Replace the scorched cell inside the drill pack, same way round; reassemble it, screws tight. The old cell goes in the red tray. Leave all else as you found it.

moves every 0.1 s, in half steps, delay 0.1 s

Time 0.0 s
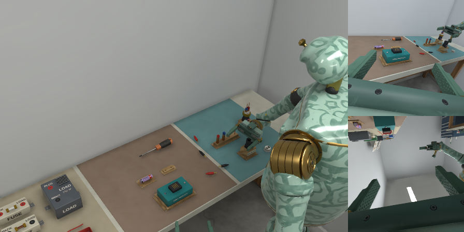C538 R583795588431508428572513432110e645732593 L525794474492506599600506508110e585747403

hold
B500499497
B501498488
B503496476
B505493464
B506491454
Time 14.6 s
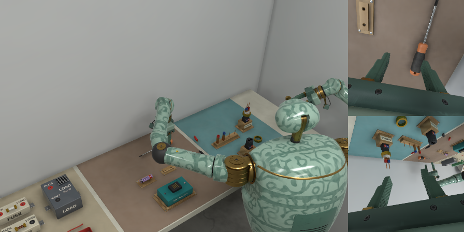C538 R657779644419557508490500400058e748772590 L496819615500600500444500583061e495772543

L501506498e498508499
hold
hold
R501500498
hold
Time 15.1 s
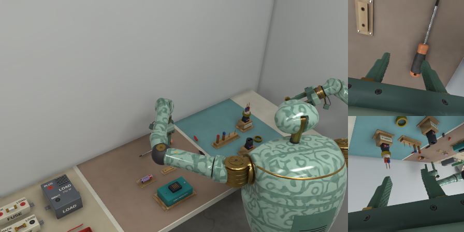C538 R657779644419557508490500400058e748773590 L496819615500600500444500583061e494773543

hold
L493500510
L485500524
L476500539502500501500
L470500548
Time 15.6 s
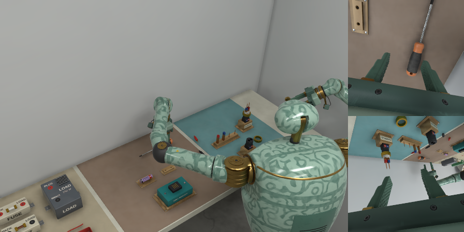C538 R657779643419557508490500400058e748773590 L493819620501600500444500583061e497773548

L472500542
L481500529
L492498514501498503500
L498498504
hold
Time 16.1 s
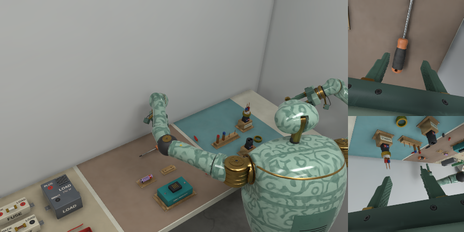C538 R657779644419557508490500400058e748773590 L488819627500600500443499582061e501772555

hold
L500510496
L500522491
L499538487
L500550485
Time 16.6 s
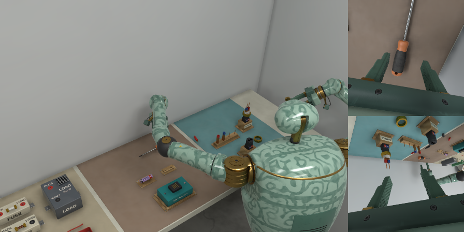C538 R657779644419557508490500400058e748773590 L488824625499600500443499582061e500775553

L501552487499500497500
L501548492
L502542496500500500500
L501534498
L501522498
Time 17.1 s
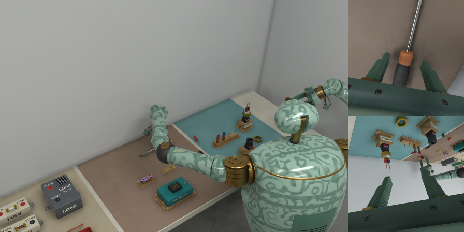C538 R657779644419557508490500400058e748773590 L489837624500600500443500582061e500781552

L501512498
hold
L500500500
L500500500500500500460
L500500500500500500460
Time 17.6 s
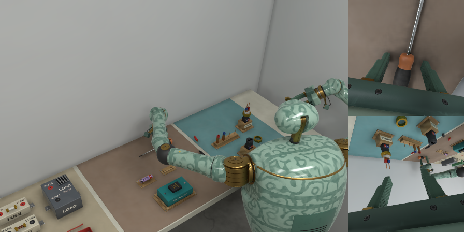C538 R657779644419557508490500400058e748773590 L489839624500600500443500582057e500782552

L499498497500500500460
L499498497500500500473
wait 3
L500498500
L500496500
L501496498
hold
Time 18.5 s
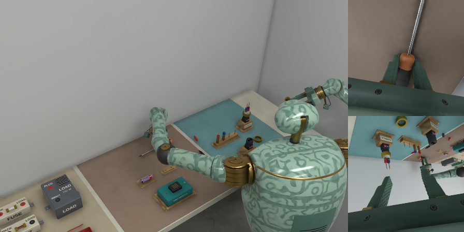C538 R657779644419557508490500400058e748773590 L488839623500600500443500582026e500782552

hold
hold
L500492500
L503480499
L509460500
L518440499
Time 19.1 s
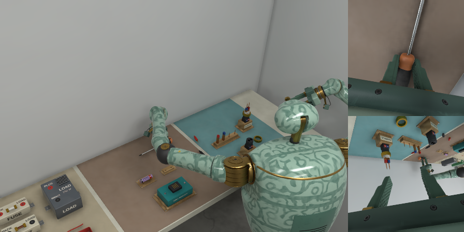C538 R657779644419557508490500400058e748773590 L489836623500600500443500582026e499780552

L532426501501502498500
L549420504500506496500
L566424505500512491500
L580432508499516487500
L586434508498518484500
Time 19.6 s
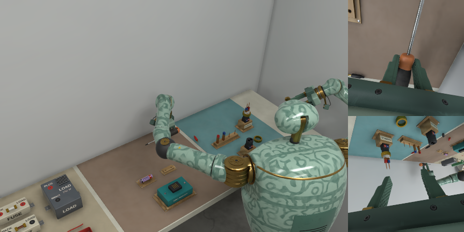C538 R657779644419557508490500400058e748773590 L502816625505600500448502585026e499771553

L587432506498520484500
R493496497 L587430506501520483500
R481490494 L587428506503520484500
R456480487 L589432507503520484500
R434470481 L593438507501520483500
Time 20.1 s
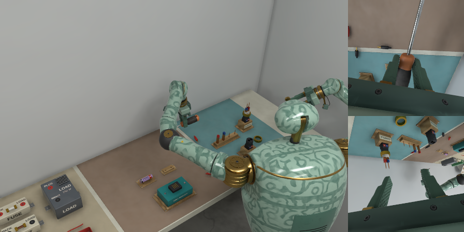C538 R654777643419558508490500400058e746773593 L526797627519598499466508594026e504764560

R419464479 L597448509502520481500
R414462477 L601458508505522480500
R414462477 L606464508507522479500
R414462477 L608464509507522479500
R414462477 L608462509507522479500
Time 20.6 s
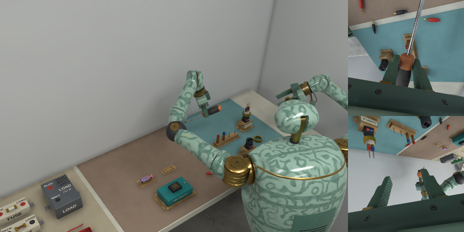C538 R631768637419558508490500400058e732770607 L554785630536593497487508599026e512762570

R416464477 L606460508509522480500
R420464477 L598464507509520480500e544510538
R427468478 L587470506508516482500e543512535
R446476484 L563482506506512487500e533512524
R467484490 L540490503504508491500
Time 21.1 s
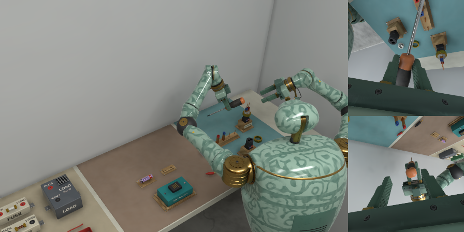C538 R609759631419558508490500400058e714763617 L580776632550586495507501600026e524764580

R485492495 L520496500
R496496498
hold
hold
hold
hold
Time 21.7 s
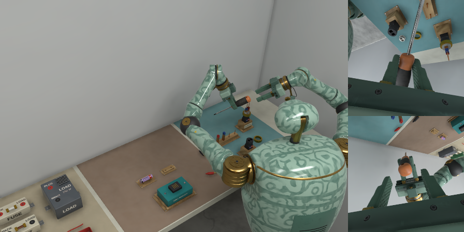C538 R607757630418557508490500400058e713763617 L584775633553585495509500600026e525765580

hold
R502498496
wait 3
B499502503
B498509512
B495519525
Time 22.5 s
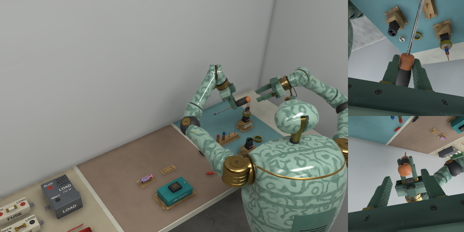C538 R606757630418557507491500400058e710763618 L583775632552585495509500600026e522765578

B492529538
B489537549
B487543558
B485548564
B484550567
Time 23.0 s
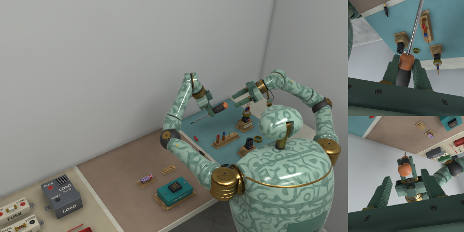C538 R567757612418557493509500400058e668763618 L544775610553585505491500600026e492765543

B484551568
B484549566
B485545561
B487540554
B490534545
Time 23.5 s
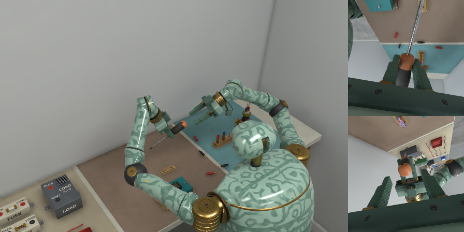C538 R520757576423558473533500406058e618763608 L498775569550585518467500594026e465765492

B493525533
B496515520
B499506508
hold
hold
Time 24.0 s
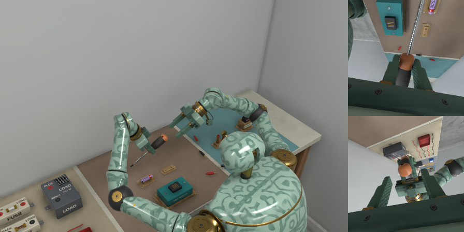C538 R506757561426558466541500409058e604763603 L485775551548585522458500591026e459765477

hold
hold
hold
hold
R493504497
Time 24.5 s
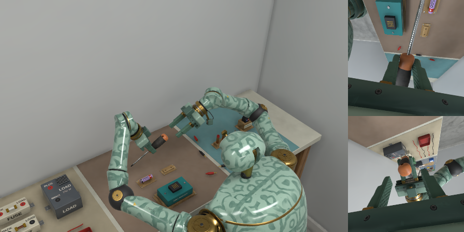C538 R506757561425557466541500409058e604763603 L485775552548585522459500591026e459765477

R482510492
R466520487
R457528483
R455530482
R458528481500498500500
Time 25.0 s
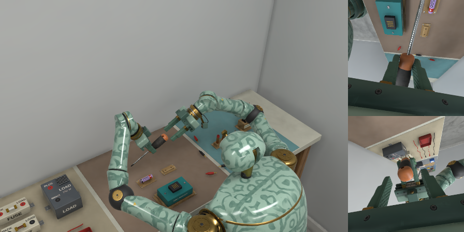C538 R498763558426558466541500409058e596765602 L485775552548585522459500591026e459765477

R463528481
R469524486
R480516491
R490508493
R497502497
